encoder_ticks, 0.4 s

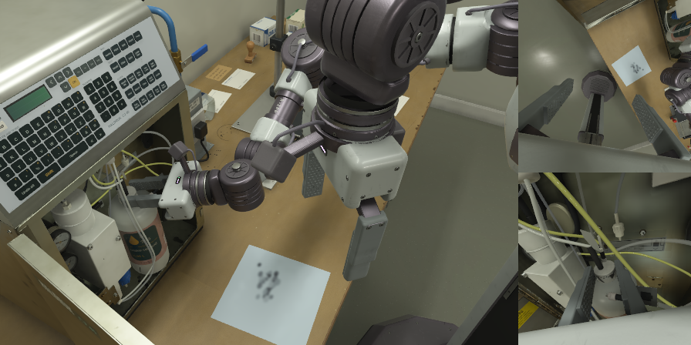R joints 72 38 -106 85 26 -69 -92, 754 -303 229, 90 -38 -22, -39 -92 0, 33. L joints 137 4 -118 80 -78 50 159, 515 40 464, 0 0 -100, 0 -100 0, 104. Torso joints 804. Camera 672 290 817, -21 -69 -70, -96 28 1
2863,2482,846,3020,2345,1257,998,33,3612,2092,707,2955,1166,2621,3862,104,804

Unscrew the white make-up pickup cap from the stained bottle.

2854,2386,870,2926,2351,1094,1012,0,3612,2097,709,2960,1166,2617,3864,104,805
